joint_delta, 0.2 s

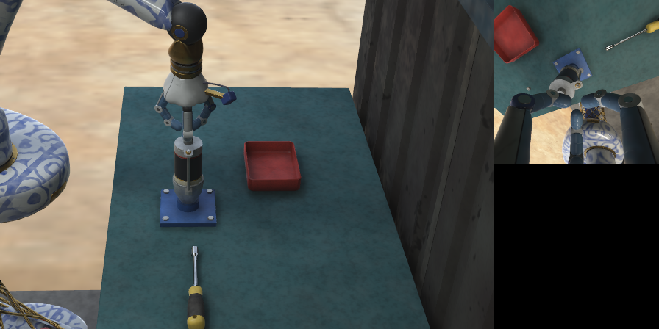R joints -10 20 -2 92 8 70 127, 506 91 228, -5 11 -99, -53 -85 -6, 17, tips 0 -17 132, 14 8 132, -14 8 132. Torso joints 523. Base. Camera 1089 -1169 1113, -28 77 -57, 93 36 4

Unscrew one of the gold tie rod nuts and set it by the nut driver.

R505500506502504495524501t500500500i500500500m501500500 B500500500
